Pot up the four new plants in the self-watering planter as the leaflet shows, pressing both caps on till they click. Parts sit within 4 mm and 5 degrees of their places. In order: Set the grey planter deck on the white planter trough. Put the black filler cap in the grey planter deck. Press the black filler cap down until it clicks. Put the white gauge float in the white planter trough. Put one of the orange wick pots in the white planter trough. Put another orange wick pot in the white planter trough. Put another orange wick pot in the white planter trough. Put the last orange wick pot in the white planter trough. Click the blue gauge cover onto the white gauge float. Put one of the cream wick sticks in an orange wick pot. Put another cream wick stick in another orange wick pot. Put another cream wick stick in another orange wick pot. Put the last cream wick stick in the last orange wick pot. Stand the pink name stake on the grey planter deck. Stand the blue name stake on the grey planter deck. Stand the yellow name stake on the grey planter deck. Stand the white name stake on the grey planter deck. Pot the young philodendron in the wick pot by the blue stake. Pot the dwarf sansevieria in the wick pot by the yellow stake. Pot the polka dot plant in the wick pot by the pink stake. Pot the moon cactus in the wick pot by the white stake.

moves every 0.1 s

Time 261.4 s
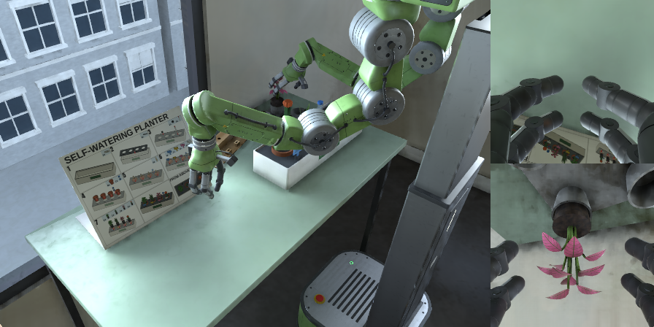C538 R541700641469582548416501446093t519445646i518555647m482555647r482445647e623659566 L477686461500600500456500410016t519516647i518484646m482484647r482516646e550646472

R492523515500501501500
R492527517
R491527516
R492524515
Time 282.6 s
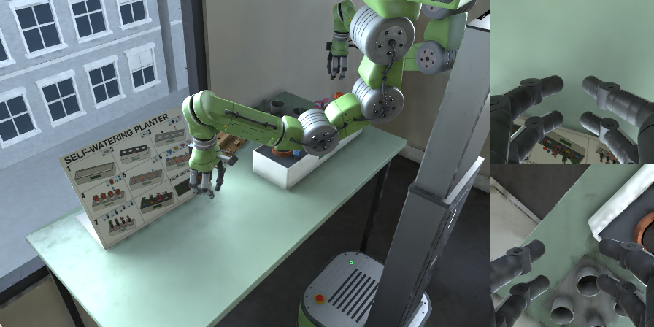C538 R595686645500600500504500400046t518469646i518531647m482531647r482470646e631640578 L477686461500600500456500410016t519516647i518484646m482484647r482516646e550647472

hold
hold
hold
hold
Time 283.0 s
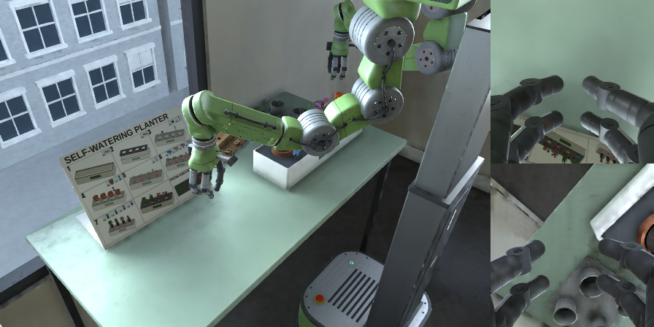C538 R596686646500600501503501400046t518469646i518531647m482531647r482470646e631640578 L477686461500600500456500410016t519516647i518484646m482484647r482516646e549647472

hold
hold
hold
hold
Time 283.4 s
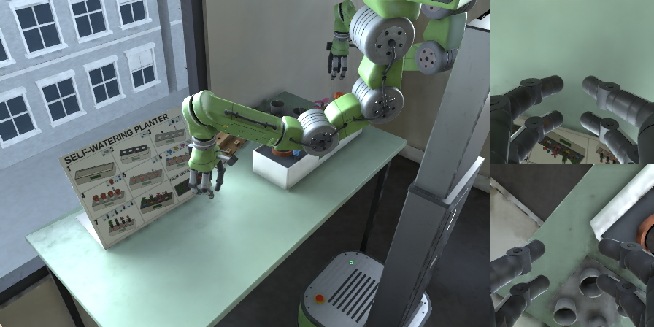C538 R596686646500600501503501400046t518469646i518531647m482531647r482470646e631640578 L477686461500600500456500410016t519516647i518484646m482484647r482516646e549647472

hold
hold
hold
hold
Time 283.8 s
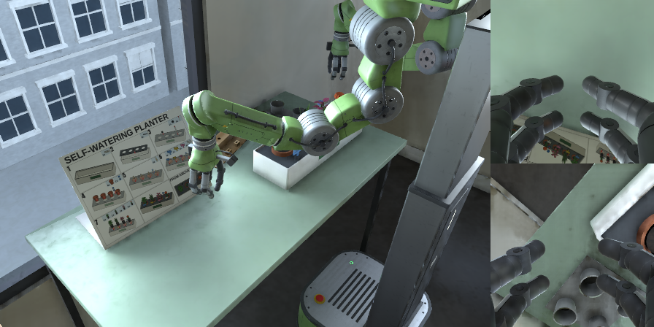C538 R596686646500600501503501400046t518469646i518531647m482531647r482470646e631640578 L477686461500600500456500410016t519516647i518484646m482484647r482516646e549647472

done
